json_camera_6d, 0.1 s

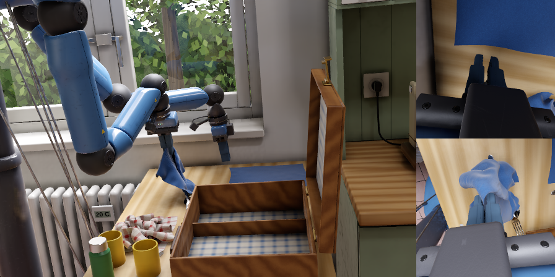R -126 36 1698, 16 86 49, 98 -10 -14, 6. L 61 65 1866, 20 94 27, -11 29 -95, 10. Base. Camera 659, -10 -95 -28
{"right": {"position": [-0.126, 0.036, 1.698], "rotation": [0.071, -0.502, 0.862, 0.984, -0.105, -0.143], "gripper": 0.006}, "left": {"position": [0.061, 0.065, 1.866], "rotation": [0.974, -0.162, -0.159, -0.107, 0.290, -0.951], "gripper": 0.010}, "base": [0.000, 0.000, 0.000]}

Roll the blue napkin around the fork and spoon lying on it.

{"right": {"position": [-0.131, 0.028, 1.699], "rotation": [0.063, -0.514, 0.855, 0.984, -0.110, -0.139], "gripper": 0.005}, "left": {"position": [0.061, 0.065, 1.866], "rotation": [0.974, -0.162, -0.159, -0.107, 0.290, -0.951], "gripper": 0.010}, "base": [0.000, 0.000, 0.000]}
